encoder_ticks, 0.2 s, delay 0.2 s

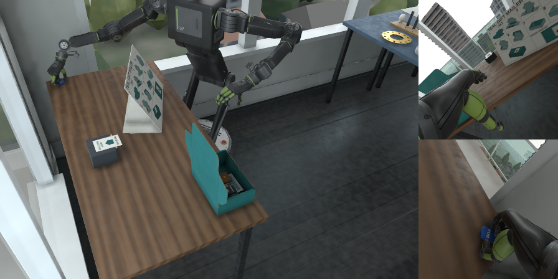R joints 36 48 1 35 65 -56 -49, 509 -624 -4, 2 1 -100, 100 1 2, 14, tips 17 26 107, 17 66 108, 6 44 68, -10 40 61, -21 39 55. L joints 95 104 -112 113 -48 32 117, 379 387 158, 26 -21 -94, -73 60 -33, 96, tips 15 17 120, 21 -110 121, 4 -111 123, -12 -111 119, -28 -108 100. Torso joints 442. Base. Camera 1643 924 1134, -67 -33 -66, -47 88 3
2453,2590,2057,2443,2786,1414,1490,14,17,26,107,17,66,108,6,44,68,-10,40,61,-21,39,55,3132,3236,770,3336,1499,2411,3380,96,15,17,120,21,-110,121,4,-111,123,-12,-111,119,-28,-108,100,442,0,0,2048

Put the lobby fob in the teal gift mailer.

2440,2600,2059,2477,2783,1401,1517,0,17,28,105,18,61,107,6,45,64,-10,41,58,-21,40,53,3132,3236,770,3336,1499,2411,3380,96,15,16,120,21,-110,121,4,-111,123,-12,-111,119,-27,-109,99,442,0,0,2048
